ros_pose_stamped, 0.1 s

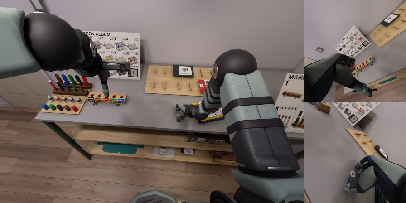R 523 -252 806, 6 16 -99, 100 -2 6, 19, tips 14 17 91, 14 62 92, 5 36 62, -8 34 55. L 476 61 1153, 0 0 -100, -100 0 0, 81, tips 13 10 103, 18 -89 104, 3 -89 105, -11 -90 102. Base. Camera 129 -17 1458, 62 -13 -77, -21 -98 0
right_pose: {position: {x: 0.5231, y: -0.2520, z: 0.8060}, orientation: {x: -0.710, y: -0.699, z: -0.078, w: 0.035}}
right_gripper: {position: 0.0192}
right_thumb: {thumb_x: 0.0137, thumb_y: 0.0172, thumb_z: 0.0905}
right_index: {index_x: 0.0136, index_y: 0.0615, index_z: 0.0916}
right_middle: {middle_x: 0.0055, middle_y: 0.0364, middle_z: 0.0621}
right_ring: {ring_x: -0.0085, ring_y: 0.0336, ring_z: 0.0551}
left_pose: {position: {x: 0.4756, y: 0.0610, z: 1.1526}, orientation: {x: 0.707, y: -0.707, z: -0.001, w: 0.000}}
left_gripper: {position: 0.0806}
left_thumb: {thumb_x: 0.0126, thumb_y: 0.0103, thumb_z: 0.1033}
left_index: {index_x: 0.0178, index_y: -0.0890, index_z: 0.1043}
left_middle: {middle_x: 0.0034, middle_y: -0.0895, middle_z: 0.1053}
left_ring: {ring_x: -0.0106, ring_y: -0.0901, ring_z: 0.1021}
base: {forward: 0.0000, left: 0.0000, turn_left: 0.000}

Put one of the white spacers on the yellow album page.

right_pose: {position: {x: 0.5219, y: -0.2537, z: 0.8083}, orientation: {x: -0.709, y: -0.705, z: -0.032, w: -0.005}}
right_gripper: {position: 0.0191}
right_thumb: {thumb_x: 0.0137, thumb_y: 0.0175, thumb_z: 0.0905}
right_index: {index_x: 0.0141, index_y: 0.0619, index_z: 0.0915}
right_middle: {middle_x: 0.0055, middle_y: 0.0364, middle_z: 0.0623}
right_ring: {ring_x: -0.0084, ring_y: 0.0336, ring_z: 0.0552}
left_pose: {position: {x: 0.4756, y: 0.0606, z: 1.1526}, orientation: {x: 0.707, y: -0.707, z: -0.001, w: 0.000}}
base: {forward: 0.0001, left: 0.0000, turn_left: 0.000}
